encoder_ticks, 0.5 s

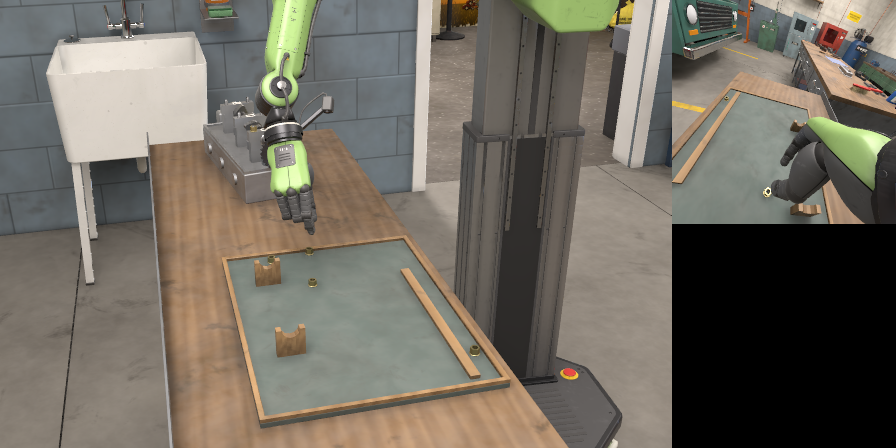R joints -55 97 75 19 115, 386 -568 992, -3 24 -97, 98 -19 -8, 13, tips 15 27 125, 15 66 125, 7 43 74, -10 40 66. Torso joints 852. Base. Camera 1591 -704 1562, -89 13 -43, 15 99 -1
1423,3156,2900,2270,3355,13,15,27,125,15,66,125,7,43,74,-10,40,66,852,0,0,2048

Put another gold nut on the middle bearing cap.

1425,3158,2888,2291,3358,13,15,27,125,15,67,125,6,44,75,-10,41,66,795,0,0,2048
